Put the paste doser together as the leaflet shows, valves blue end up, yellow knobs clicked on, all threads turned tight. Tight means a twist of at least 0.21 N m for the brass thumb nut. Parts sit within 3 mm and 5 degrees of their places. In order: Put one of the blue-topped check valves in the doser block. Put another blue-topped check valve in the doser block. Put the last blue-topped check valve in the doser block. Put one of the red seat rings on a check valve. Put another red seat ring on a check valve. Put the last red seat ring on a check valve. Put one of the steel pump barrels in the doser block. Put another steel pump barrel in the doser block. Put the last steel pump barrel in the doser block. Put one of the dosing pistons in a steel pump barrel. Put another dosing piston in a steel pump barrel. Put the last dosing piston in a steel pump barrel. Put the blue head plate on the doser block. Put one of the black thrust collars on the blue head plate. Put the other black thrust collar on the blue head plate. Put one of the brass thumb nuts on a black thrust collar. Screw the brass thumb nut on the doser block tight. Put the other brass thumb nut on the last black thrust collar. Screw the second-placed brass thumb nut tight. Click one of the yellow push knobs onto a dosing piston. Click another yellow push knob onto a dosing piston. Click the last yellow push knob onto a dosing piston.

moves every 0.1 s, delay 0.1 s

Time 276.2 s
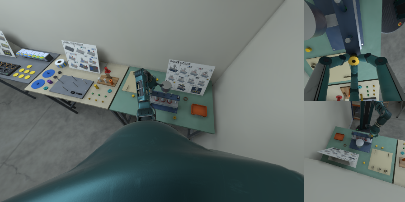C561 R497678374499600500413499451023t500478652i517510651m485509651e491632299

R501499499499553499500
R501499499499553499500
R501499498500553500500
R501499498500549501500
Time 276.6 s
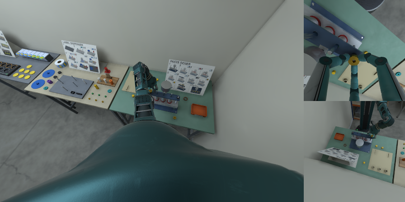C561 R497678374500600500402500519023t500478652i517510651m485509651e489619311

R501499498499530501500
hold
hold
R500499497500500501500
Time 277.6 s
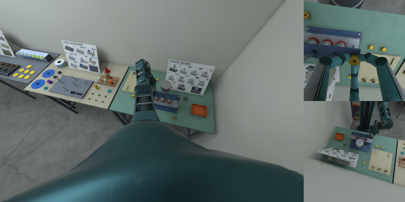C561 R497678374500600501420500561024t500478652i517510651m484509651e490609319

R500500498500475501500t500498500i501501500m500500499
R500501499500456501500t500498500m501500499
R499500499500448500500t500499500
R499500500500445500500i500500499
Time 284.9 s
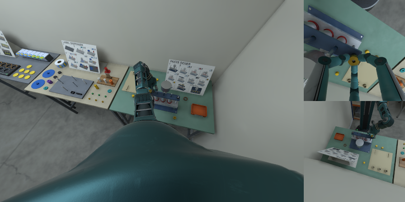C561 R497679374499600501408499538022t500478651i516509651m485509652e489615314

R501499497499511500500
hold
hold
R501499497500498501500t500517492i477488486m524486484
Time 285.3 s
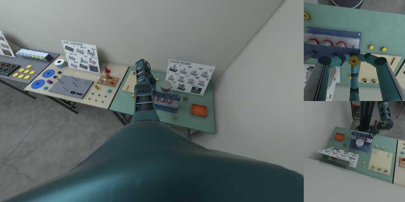C561 R497679374500600500422500562022t500478651i516509651m485509652e490607320

R501499497500497501500t500506498i492495496m509495496
R501499497500497501500t500499500i501500500m499500500
R500499498500493500500t500499500
R500500498500475500500t500498500i501501500m500500499
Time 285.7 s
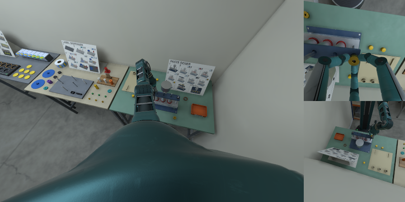C561 R497678374500600500420500560025t500478651i518510652m483510653e490609319

R500501499500456501500
R499501499500447501500
R499500499501445500500t500501500
R499500500501445500500t500503499
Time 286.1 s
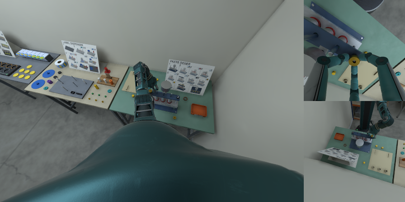C561 R497678374499600499400499509029t500476651i519511652m481511652e489621310

R500500500500445500500t500502500
R500500500501446500500t500502500m502499499
R500500500501446501500m502499499
R500500500501445501500t500502499
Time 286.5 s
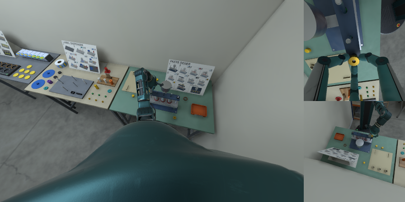C561 R497678374500600498425499434028t500477651i519511652m481511652e491632298

R500500500502449500500t500503499m502499499
R500500500502469500500m503498499
R499499500501489501500t500503499
hold
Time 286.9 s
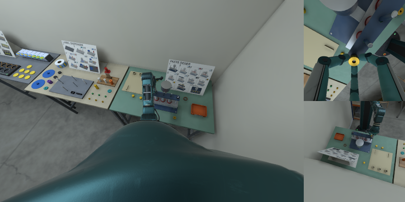C561 R497678374501600499482499402027t500477651i519511652m481511652e496636293

hold
R500500500501501500500t500499501m501499500
R500500500500502500500t500508497i488493494m512493494
R499500500500503500500t500517492i477487486m524486485
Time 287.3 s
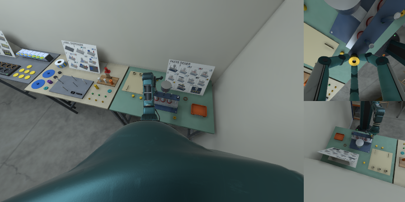C561 R497678374500600500483500401027t500477651i519511652m482511652e496637292

R500500500500503500500t500521490i475485484m526485483
R500499500500502500500t500517492i479488487m522487486
R500499500500506500500t500515493i481489489m520488488
R500499500500524500500
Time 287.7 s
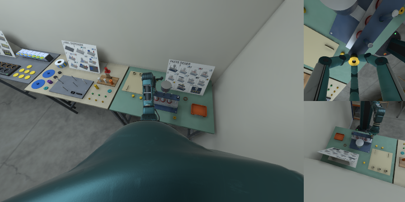C561 R497679374500600499480499402023t500479651i517510651m484509651e496637293

R500500500500543500500
R500500500500551500500t500517492i479488488m522487487
R500499500500552500500t500519490i477486485m525485483
R500499500499553499500t500522489i474485483m527484481
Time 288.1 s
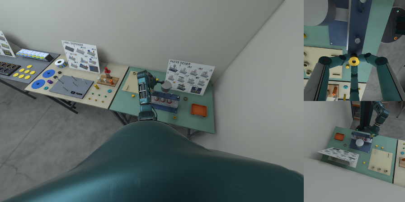C561 R497679374499600500432499427023t500479651i517510651m484509651e492634297

R500499500499553499500t500523487i473484481m529483479
R500499500500553500500
R500499499500552500500m529483479
R500499499500552500500
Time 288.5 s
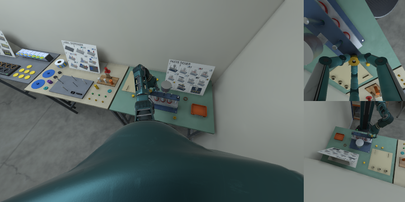C561 R497679374499600500400499499023t500479651i517510651m484509651e489623308

R500499499499549500500
R500499499499531500500
hold
Rt500520490i476485484m526484482
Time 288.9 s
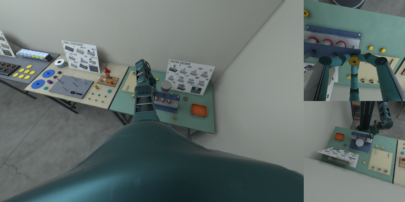C561 R497679374500600500421499561022t500479650i517510650m484509651e490608319

Rt500516492i480488488m522486486
Rt500519491i477486486m525485484
Rt500521489i474485483m527483481
R500499498t500517491i479487487m523486485
R500499498500499500500t500506497i492495496m508495496
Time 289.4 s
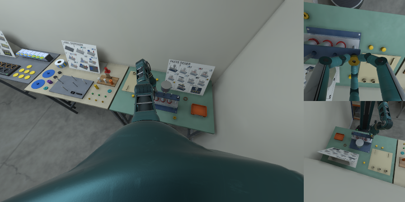C561 R497679374499600500421499562023t500479651i517510651m484510651e490608320

R500499498500498500500t500499500i501500500m499500500
R500499498500497500500t500499500i501501500
R500500499500493500500t500498500i501501500m499500500
R500500500500475500500
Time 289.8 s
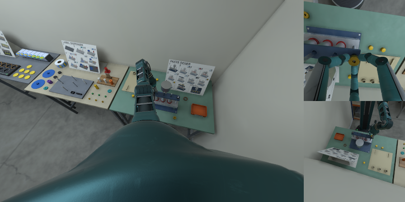C561 R497678374500600500420499560027t500478651i518510651m481511652e490609319

R500500500500456500500
R500500499500448500500
R500500499501447500500
R500501499501447500500t500501500
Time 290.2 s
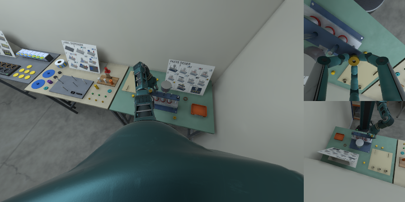C561 R497678374499600499400499508029t500476651i519511651m481511652e489621310

R500501499500447500500
R501500500500446500500
R500500500501447500500
R500500499501447500500
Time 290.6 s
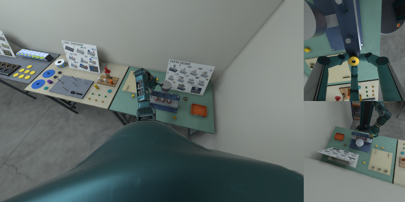C561 R497678374499600499426499433029t500476651i519511651m481511652e491633298

R500500500501450500500
R500500500501470500500t500502499
R501500500500490500500
hold
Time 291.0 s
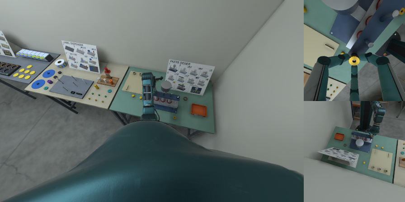C561 R497678374500600500483500401029t500477651i519511651m481511652e496637293

hold
R500500500500502500500t500496502i500500501m501499501
Ri502501501m503498501
R500500499500502500500
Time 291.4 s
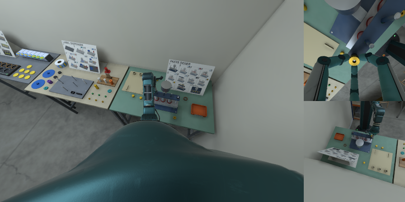C561 R497678374500600499483500401029t500476651i519511652m481511652e496637293

R500501500500503500500t500499500i501500500m501500499
R500501500500503500500t500510496i487493494m512493493
R500500500500506500500t500520491i476486486m524486485
R501500500500524500500t500525487i470482479m531482477
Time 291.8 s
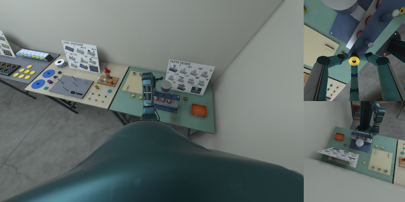C561 R497679374500600499480499402027t500476651i519511651m483510652e496637293

R501499500500543500500t500517492i477487486m524486484
R500499500500551500500i479488487m523487485
R500499500500553500500t500519491i476486485m526485483
R501499500499553500500t500521489i473485482m528484480
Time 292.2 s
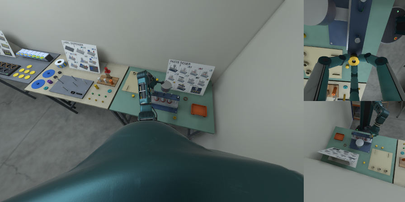C561 R497679374499600500432499427023t500478651i517510651m484509651e492634296

R501499500499553499500t500522488i472484480m530483478
R501499499500553499500
R501499499500552500500
R501499499499551500500
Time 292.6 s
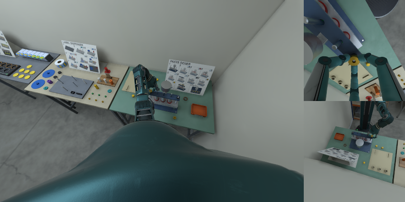C561 R497679374499600501400499499022t500479650i517510651m484509651e489624308

R500499499499549500500
R501499498499531500500
R500498498500511500500
R500498498500502500500
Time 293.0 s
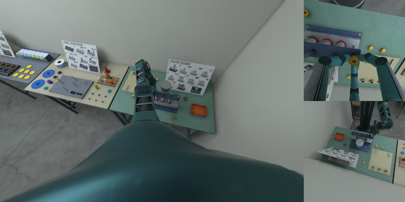C561 R497679374500600501419499558022t500479650i517510651m484509651e490608320

hold
hold
R500499498500498501500t500517491i476487485m525486483
R500499497500497501500t500507497i490495495m510494495
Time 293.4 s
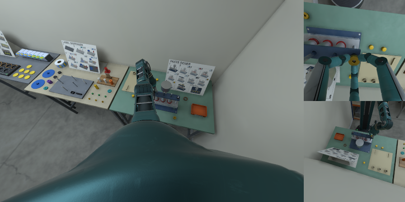C561 R497679374500600501422500562022t500479650i517510651m484509651e490608320

R500499497500497500500t500499500i500500501m500500501
R500499498500493500500t500499500i501500500m499500500
R500500499500475500500t500498500i501501500m499500500
R500501499500456500500m500500499
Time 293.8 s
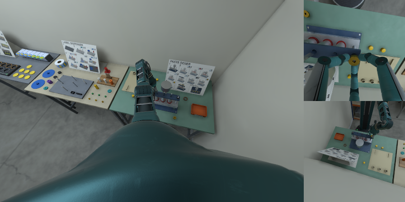C561 R497678374500600500418499558027t500477651i518511652m482510653e490610319

R499500499500447500500i500500499
R499500499500445500500m501499499
R500500499501446500500t500501500
R500501500501446500500t500502500m502499499
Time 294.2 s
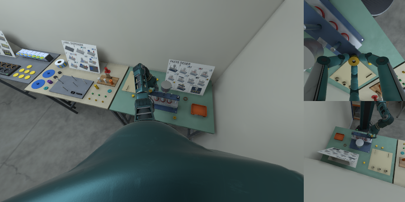C561 R497678374499600499401499489029t500476651i519511651m481511652e489625307

R500500500501446500500m502499499
R500500500501446500500t500503499
R500500500501446500500m502499499
R500500500501450500500
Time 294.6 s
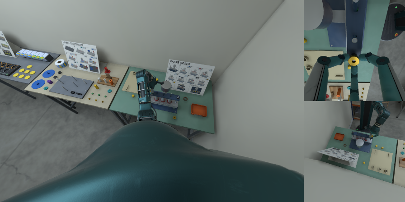C561 R497679374500600499441499420028t500477651i519511651m482510651e492634296

R500500500501469501500
hold
hold
Rt500503499
